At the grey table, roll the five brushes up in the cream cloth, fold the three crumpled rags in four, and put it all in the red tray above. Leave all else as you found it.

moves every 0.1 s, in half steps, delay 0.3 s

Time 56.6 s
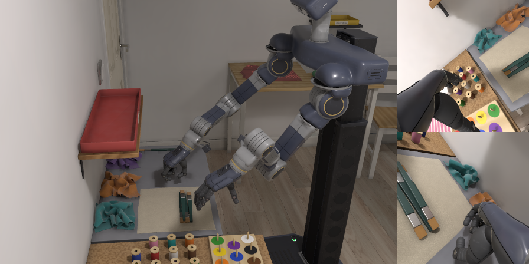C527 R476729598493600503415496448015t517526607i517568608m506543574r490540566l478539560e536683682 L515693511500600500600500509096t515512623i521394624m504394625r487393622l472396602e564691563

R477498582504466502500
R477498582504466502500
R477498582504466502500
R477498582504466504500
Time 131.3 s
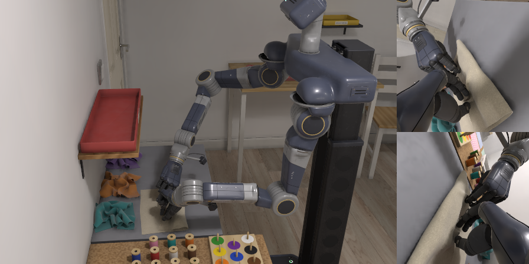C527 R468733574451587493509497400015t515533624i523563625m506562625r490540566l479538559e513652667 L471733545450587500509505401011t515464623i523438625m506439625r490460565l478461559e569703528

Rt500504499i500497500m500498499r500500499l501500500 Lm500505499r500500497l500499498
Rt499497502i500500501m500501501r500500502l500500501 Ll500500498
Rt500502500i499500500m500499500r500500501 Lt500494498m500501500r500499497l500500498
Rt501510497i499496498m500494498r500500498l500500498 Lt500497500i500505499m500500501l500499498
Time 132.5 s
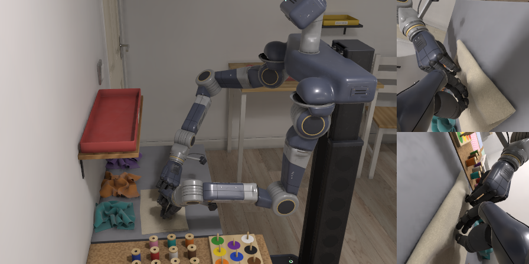C527 R468733574451587493509497400006t515537624i524558625m506558625r490540566l478539559e513652667 L471733545450587500509505401000t516455622i523442625m506447623r490458557l478459551e569703528

Ri500494500m500494500 Lr500499499
Rt500505499i499494498m500495499
Rt500507497m500495497
Rt501518494i497492497m499490495r500500497l501500498
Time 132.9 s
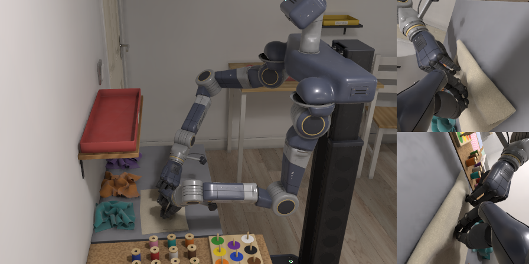C527 R468733574451587493509497400000t515542625i524552626m506551626r490540566l478539559e513652667 L471733545450587500509505401000t516454621i523443625m505449622r490457557l478459551e569703528

Rt503526490i497490495m498487493
Rt503527489i497490495r500500497l501501497
Rr500500497
Rt502525490i494491496r500500497l500500498
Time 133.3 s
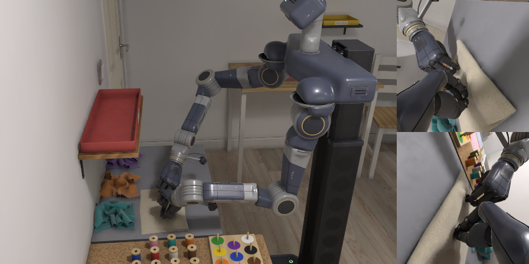C527 R468733574451587493509497400000t514541625i523547625m507549626r490540565l479539559e513652667 L471733545450587500509505401000t516454621i523443625m505449622r490457556l478459551e569703528

Rr500500497l500500498
Rr500500497l500500498
Ri496488495l500501498
Rr500501497l500501498
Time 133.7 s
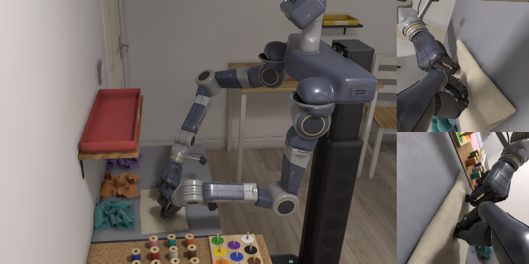C527 R468733574451587493509497400000t516544625i525548625m508549626r490540561l479540555e513652667 L471733545450587500509505401000t516454621i523443625m505449622r490457556l478459551e569703528

Rl500501498
Rl500501498
Rr499501499
hold
Rr500502499
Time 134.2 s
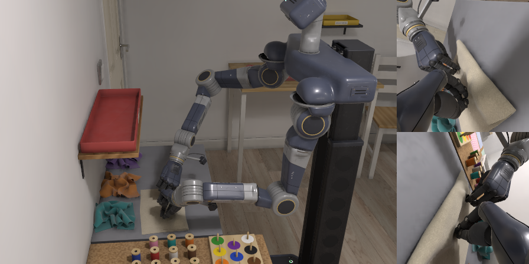C527 R468733574451587493509497400000t515544625i524548625m508549626r490541557l478541552e513652667 L471733545450587500509505401000t516454621i523443625m505449622r490457556l478459551e569703528

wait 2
R502496500502500494500t502523491i497490496m497489494r500500501l500500501 L500494500500500490500
R498490502502500490500t501514495i498495498m498494496r500499504l501498502e472452478 L500490498502500478500
R494488504502500490500t500497498i500506500m500505498r500498508l500499504e482462486 L498488498502500472500
R496490504502500488500t500498499i500503500m501502499r499499506l500498505e490482490 L498488498502502472500
R500488504502500488500t500491500i500509500m500508500r500499503e498496498 L500488500502502472500
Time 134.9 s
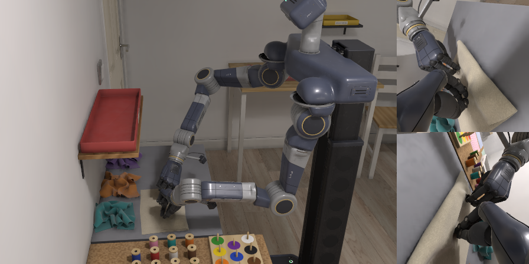C527 R468733574454589493509497400000t515544625i525548625m506549626r490542557l478541552e510647665 L471732545457590501509505401000t516454621i523443625m505449622r490457556l478459551e565702528

R502488502502500488500t500495500i500505500m500504500r500500502l500500502e504510504 L502492500502502472500
R498488502502500486500t500492500i499508500m500508500r500500502l501500502e504514502 L504494500502502474500
R498488502502500486500t500497500i500503500m500503500r500500502 L504496498502500474500
R498488502502500488500t500494500i500506500m500505500l500500502 L504498498504500472500
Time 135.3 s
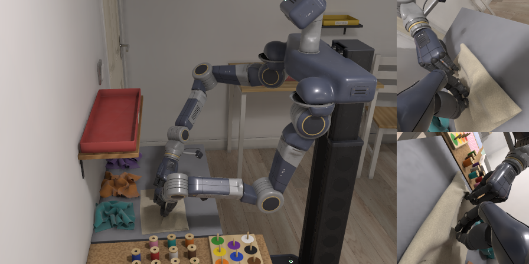C527 R467731575461592495509498400001t515539625i524554625m506555625r490541563l478539557e509644665 L471731545475597502509505401000t516454621i523443625m505449622r490457556l478459551e557699528

R498490504502500488500r500499501l500500502 L504500498504502472500
R498490502502500488500t500495500i500505500m500504500 L504502500502502474500
R498490502502500488500m500504500 L504502500502500476500e464476504
R498488504502500488500t501497500i500503500 L504504500502500478500
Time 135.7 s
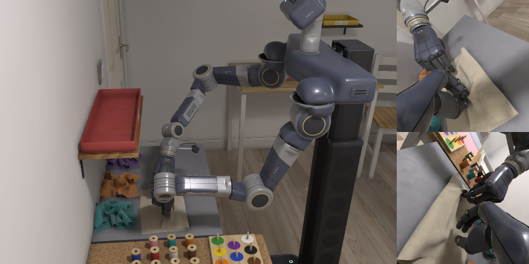C527 R466729576471596496509499400015t514532624i524562625m507562625r490541566l478539559e509646665 L473731545498600505509505401000t516454621i523443625m505449622r490457556l478459551e546694527

R498488504502500488500t501496500i500503500m500504500 L504506502502502480500
R498490504502500488500 L504506500500502482500
R496490504502500488500t500497500i500503500m500503500 L502506500502500482500
R498490502502500486500t500498500 L502508500502500482500
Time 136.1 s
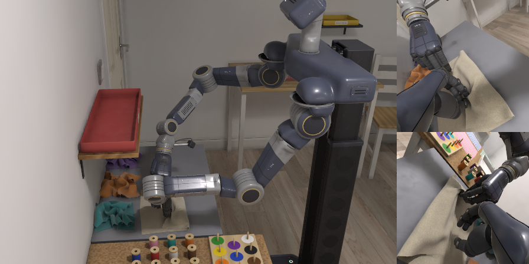C527 R466727577481598497509499400023t515528624i524566625m507566625r490540566l478539560e509647664 L474732545516599507509505401000t516454621i523443625m505449622r490457556l478459551e539690528

R498490502502500488500 L504508498502500484500
R500492502502500494500 L504504498500500490500
hold
L502498502
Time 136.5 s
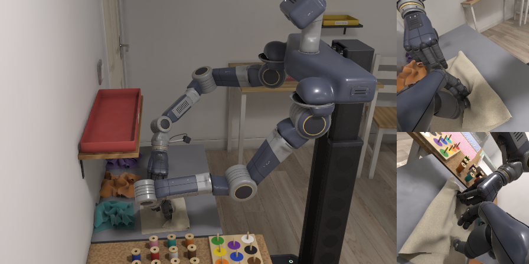C527 R465725577489599499509500400029t515525624i524569625m507569625r490540566l478539560e508647662 L474734545528596508509505401000t516454621i523443625m505449622r490457556l478459551e535686527

hold
hold
R500508500498494502500
R500516500498490502500
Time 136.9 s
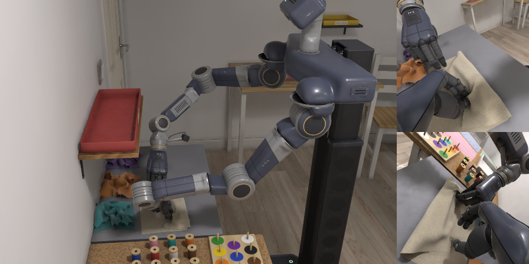C527 R465724577491600499509500400029t515525624i524569625m507569625r490540566l478539560e508647662 L475734545530595507509505401000t516454621i523443625m505449622r490457556l478459551e533685526

R500518500498488504500
R498518500498488504500
R498518500496488504500
R500518500496488504500e502516490
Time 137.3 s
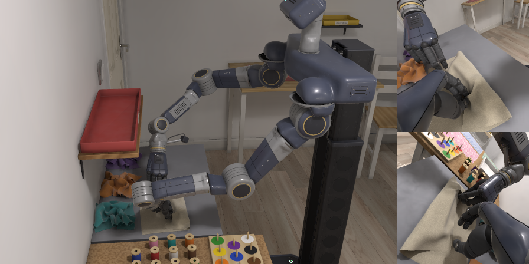C527 R465727577490599498513499401029t515525624i524569625m507569625r490540566l478539560e508649661 L475734545530595507509505401000t516454621i523443625m505449622r490457556l478459551e533685526

R500516500
R502514500500498502500
R502514500
R502514500
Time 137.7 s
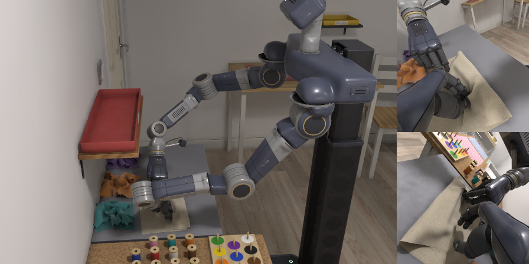C527 R464731577487599494522497403029t515525624i524569625m507569625r490540566l478539560e509653659 L475734545530595507509505401000t516454621i523443625m505449622r490457556l478459551e533685526

R502510500
R502506500
R506502500500504500500
R510500500500510500500
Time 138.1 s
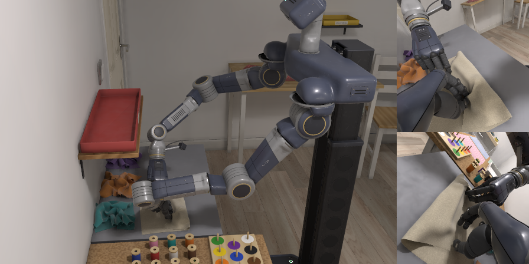C527 R464734577487599494523497403029t515525624i524569625m507569625r490540566l478539560e509656658 L475734545530595507509505401000t516454621i523443625m505449622r490457556l478459551e533685526

R512500500500512500500
R512500502500510500500
R512500502500510500500
R510500500500512500500t501499500i500501500
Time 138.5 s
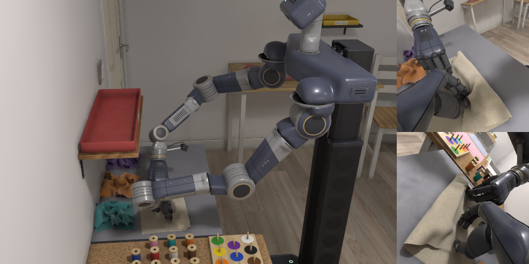C527 R465735577487599495518497402029t514525624i524569625m507569625r490540566l478539560e510656659 L475734545530595507509505401000t516454621i523443625m505449622r490457556l478459551e533685526

R510500500500512500500i500501501
R512500500500510500500
R512500500500510500500e498488506
R510500500500510500500i500501500
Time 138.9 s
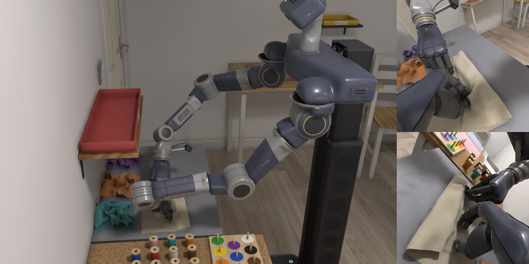C527 R467735578486599496508498400030t514524624i524569625m507569625r490540566l478539560e511654662 L475734545530595507509505401000t516454621i523443625m505449622r490457556l478459551e533685526

R508500500500506500500
Rt501500501
hold
Ri500501500
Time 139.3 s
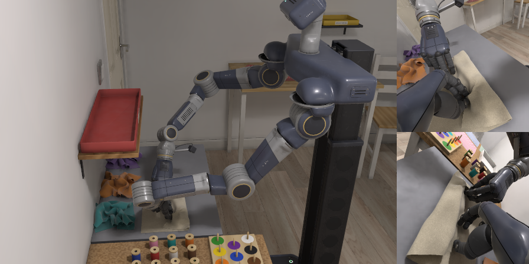C527 R468735578486599497502497400030t515524624i524569626m507569625r490540566l478539560e510652664 L475734545530595507509505401000t516454621i523443625m505449622r490457556l478459551e533685526

R502500500t502499500 Lt502488495
R502496500 Lt501493497i499507498m500501500r500501502l500501501
R500492500 L500498498t500504501i500501499m501495502r500501504l501501503
R500490500i500499500 Lt499511503i500498500m501492503r500503507l501502507
R500488500t499500500 Lt499513503i500496500m501491502r500502507l500501504
R500488500 L502496500t500513502i500494501m500493501r500501505
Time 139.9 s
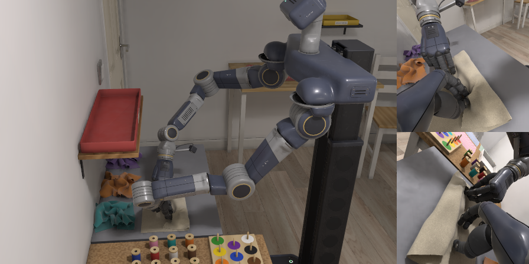C527 R469734578486599497502498400030t516524625i524570625m507569625r490540566l478539560e510651664 L475734545530595507509505401000t516455622i523443625m505448623r490458557l478459552e533685526

R500488500 L500496500t500506501l500500502
R500488500 L500494498500500502500t500505500i500495500m500495500r500500502l501501503
R500488500i500501500m500501500 L500492498
R498486500 L502488498500500506500t500504500i500496500m500496501
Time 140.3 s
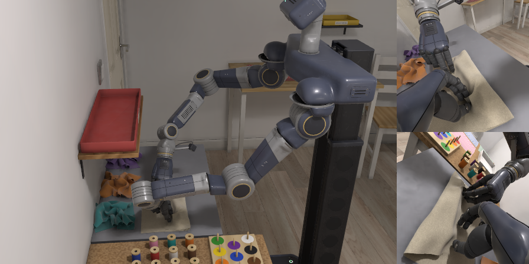C527 R468732578486599497502497400030t516524625i523569625m507569625r490540566l478539560e510650664 L474734545530595507509505401013t515467624i523439625m506439625r490460564l478461556e532685526

R496486502t500499500i500502500m500502500 L502484498500500510500t500503500i500497500m500497500
R496484502 L502482498500500510500t500504500i500497500m500496500
R496484502t500498500i500502500m500502500 L500480496500500510500i500497500
R494486504 L496480494498500512500t500504500i500497500m500497500
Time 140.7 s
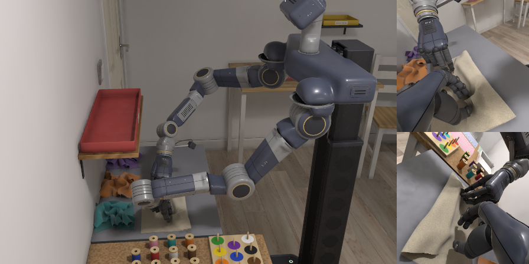C527 R468730578486599497502497400031t515524625i523570625m507570625r490540566l478539560e510649665 L474732545528596507509505401023t515472624i523434625m506434625r490460566l479462559e533685526

R490488506t500498500i500502500m500502500 L492484494498500514500t500504500i500496500m500497500
R484492508500498498500e496500492 L484488490498500514500m500497500
R478498510502496496500t500498500i500502500m500502500 L476492486498498514500t500503500i500497500m500497500
R474500512502496496500 L470498484498498516500
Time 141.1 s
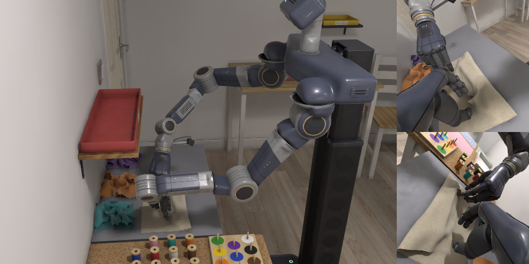C527 R466727579486599497502497400035t515522625i524572625m507572625r490540566l478539560e510648665 L473728544520598507509505401031t515476624i523430625m506430625r490460566l479462559e535687527

R474502514500496496500t500497500i500502500m500502500 L468500482498500516500t501502500i500498500m500498500
R474504514500496496500t500498500 L466500482498500516500
R474504514500494496500t500498500i500502500m500502500 L466500482498500516500t500503500i500498500m500498500
R474502514500494496500 L466500482498498516500t500502500m500498500
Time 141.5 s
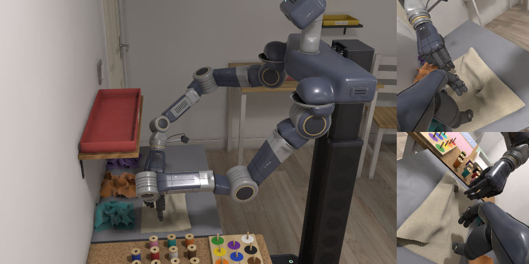C527 R461726581489599498504498400039t515520625i524574625m507574625r490540566l478539560e509648664 L467727541509599505509505401038t514480624i524426625m506427625r490460566l479462559e535687526

R476502514502496496500 L468500482498498516500
R486502508 L480498488
hold
hold
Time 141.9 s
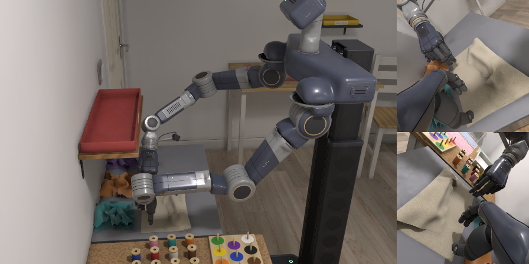C527 R455727584492600497508498400043t515518625i524576626m507576625r490540566l478539560e508651660 L459727537497600504509504401043t515482624i524424625m506424625r490460566l479462559e532684524

hold
hold
hold
R498504500500502500500t500498500i500501500m500501500 L498506504500502500500t500501500i500499500m500499500
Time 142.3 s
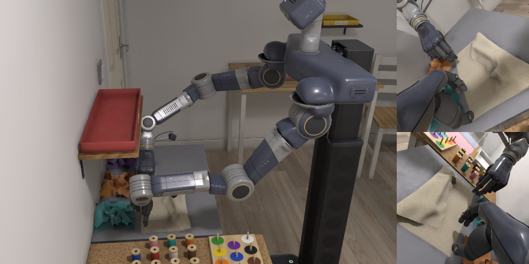C527 R453728585493600498509498400043t515518625i524576626m507576625r490540566l478539560e508652658 L456727535493600503509504401043t515482624i524424625m506424625r490460566l479462559e532684523

R494512500t500497500i500502500m500502500 L494512506t500502500i500498500m500498500
R492516500500502498500 L490514506500504500500t500502500i500498500
R492514500500504498500t500498500i500502500m500502500 L490512506500504500500t500503500i500498500m500498500
R494514500 L490512504500502498500t500502500i500498500
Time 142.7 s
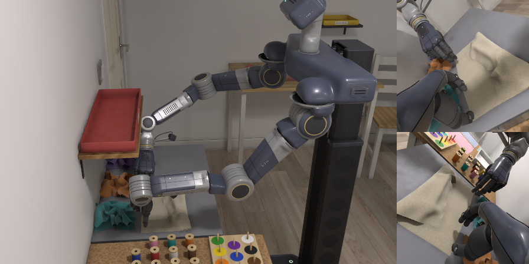C527 R453729585493600498508498400045t515517625i524577626m507577625r490540566l478539560e508652657 L455728536493600503508504400044t515483624i524424625m506423625r490460566l479462559e531683523

R496512500500502500500 L492512504500502498500
R498510500e494500484 L496512504
R500506500e494498486 L500510502
R500504500e498502490 L504508500
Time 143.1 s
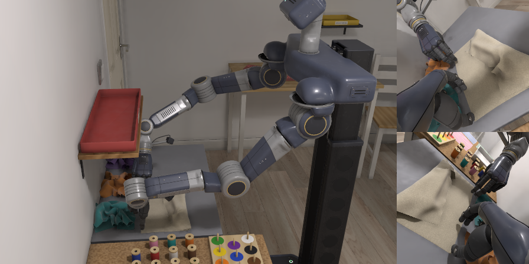C527 R450732585495600498506498400049t515515625i524579625m507579625r490540566l478539560e507654654 L452732537495600504506504400049t515485624i524421625m506421625r490460566l479462559e528680523

R504506500e498506492 L504508500
R504506500e500506492 L504506500
R502504500e500506492 L502502500
R502504500 L502504500
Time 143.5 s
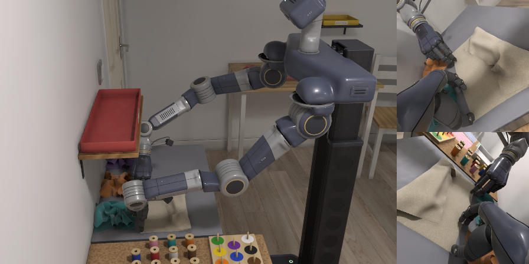C527 R450734585495600498506498400049t515515625i524579625m507579625r490540566l478539560e507655653 L452734537495600504506504400050t515485624i524421625m506421625r490460566l479462559e527678522

R502504500 L502506500
hold
hold
R502504498t500501500i500499500m500499500 L504506502t500497500i500501500m500501500l500499500
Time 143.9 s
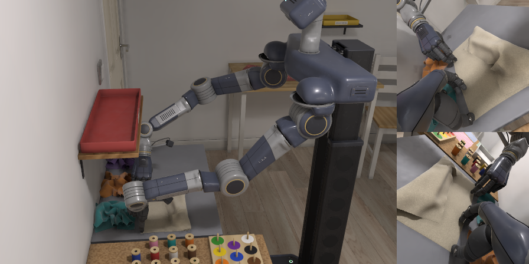C527 R450735585494600498506498400049t515515625i524579625m507579625r490540566l478539560e507655652 L452735537494600503506504400050t515486624i524421625m506421625r490460566l479462559e527678522

Rt500503500i500497500m500497500 Lt500492499i500504500m500504499r500499498l500499499
R502504498t501509499i500496499m499496499r500500499l501500499 L504506504t500485498i500507499m500507498r500500497l501500497
R502504496t501518497i499493499m499493498r500500497l501500497 Lt501484498i499507499m500507499r500500497l501500497
Rt502524495i499490498m499490497 L504504506t502481497i499509499m500508499r500500497
R504502498t502519496i499490499m500491498r500500497l501500497 Lt502484497i499509499m500508499r500500497l501500498
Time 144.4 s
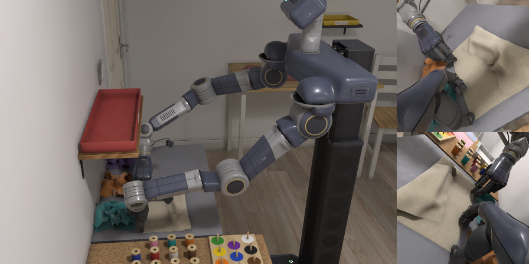C527 R450735585494600498506499400048t515514625i524577625m507577625r490540566l478539560e507655652 L452735537494600503506503400045t515483624i524423625m506423625r490460565l479461559e527678522

R504502498i500491499m500493499r500500497l500500498 L504502504t501491498m500506499r500500497l500500498
Rt498486504i501502501m501504503r500500502l500500502 L504502502t500498500
Rr500500502l500500504 L502502502t499505502i500502500m500500501r500499500l500499500
R502502500t499488503i501503502m500503502 L502502502t498510503i501499501m500497502r500500503l500500502
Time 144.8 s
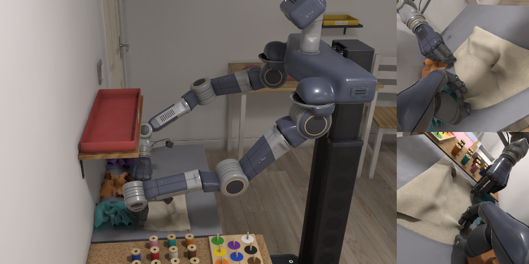C527 R450735584494600498506498400017t517537621i523570624m506568623r490540563l479539557e507656651 L452735538495600504506504400017t517464621i523431624m506432623r490460562l479461556e527678523

R502502498t500493501r500500502 Lt498513503i501497501m500496502r500500504l500499504
R504502498t500496501i500499501m500497500 L504502502i501498501m500498501r500500504
R504504498t500503500i500499500l500500499 L504502504t499509502r500500502l500500502
R502504498t501510499i500497499m500496499r500501498l500500498 Lt500505502i500501501m500502501r500500502l500501502
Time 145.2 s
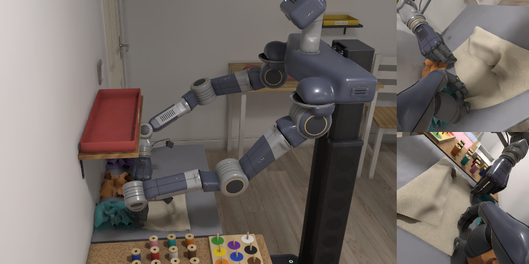C527 R450735583494600498506498400026t515528624i524569625m506570625r490540564l479539560e507656651 L452735539495600504506504400018t516466623i523434624m506433624r490460562l479460556e527678523

R504504496t501517496i499494498m500493498r500500497l500500497 L502504502t500497500i500501500m500502500l500501501
Rt501516495i499493498m500493497r500500497 Lt501489497i499505499m500505498r500499498l500500498
Rt501508498m500496499r500500497l501501497 Lt501486496i499506498m500506497r500500497l501500497
Rt499487504i501504502m500504502r500500502l500500502 L504504502t500492498i500503499m500503499r500500497l501499497
